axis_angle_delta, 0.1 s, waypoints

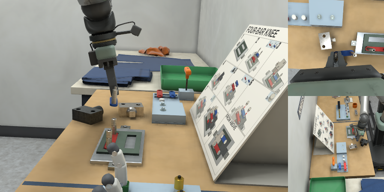R 375 -367 83, 2 -21 -98, -99 -14 1, 11. Camera -444 -470 282, 97 3 -25, 4 -100 4

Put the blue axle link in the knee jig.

position: -6.5 -2.9 0.3; rotation: 0.40 0.14 -0.91 4.0; gripper: 0.0
